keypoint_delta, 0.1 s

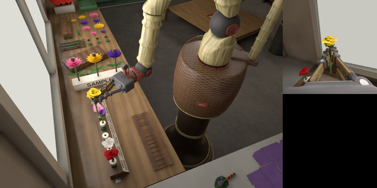R -188 609 537, -72 1 -70, -70 0 72, 5. Base. Camera 1772, 0 73 68, 100 0 0

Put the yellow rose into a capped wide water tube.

R510551479510499491502500496 B500500500
